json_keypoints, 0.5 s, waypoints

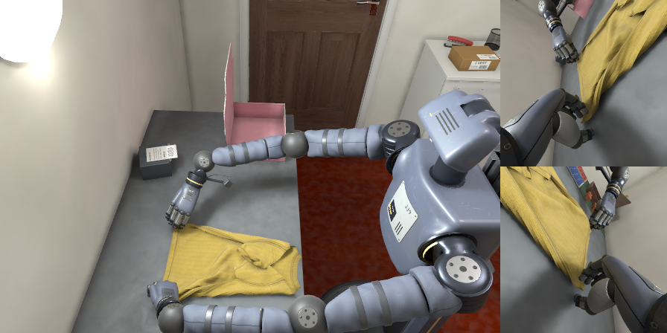R 747 -174 817, 39 4 -92, 19 98 12, 27, tips 15 26 124, 21 68 126, 4 68 125, -12 69 122, -28 70 109. L 761 128 819, 38 -7 -92, -9 99 -11, 27, tips 15 -26 124, 21 -68 125, 4 -68 125, -12 -69 121, -28 -70 109. Base. Camera 524 635 1879, -1 -71 -70, -100 0 1
{"right": {"points": [700.5, -178.3, 928.0, 742.5, -196.8, 814.7, 751.3, -150.9, 820.2], "thumb": [14.8, 26.3, 124.0], "index": [21.1, 68.2, 125.5], "middle": [3.9, 68.4, 125.2], "ring": [-12.5, 69.4, 121.6], "little": [-27.9, 70.4, 109.3]}, "left": {"points": [715.9, 136.7, 929.7, 759.1, 151.5, 816.2, 763.4, 105.0, 821.6], "thumb": [15.3, -26.1, 124.0], "index": [21.1, -68.0, 125.2], "middle": [4.1, -68.1, 125.0], "ring": [-12.3, -68.6, 121.4], "little": [-27.6, -70.4, 109.3]}, "base": [0.0, 0.0, 0.000]}

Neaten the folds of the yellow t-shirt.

{"right": {"points": [701.4, -175.8, 927.1, 745.2, -184.8, 814.9, 750.4, -158.0, 818.2], "thumb": [16.5, 42.1, 120.0], "index": [21.1, 58.6, 122.9], "middle": [3.9, 64.1, 123.7], "ring": [-12.5, 62.5, 121.6], "little": [-27.9, 64.4, 109.3]}, "left": {"points": [716.8, 133.8, 926.3, 760.7, 139.7, 813.8, 763.5, 111.0, 817.1], "thumb": [16.3, -41.2, 120.4], "index": [21.1, -60.4, 123.2], "middle": [4.1, -64.4, 123.9], "ring": [-12.3, -63.6, 121.4], "little": [-27.6, -65.4, 109.3]}}
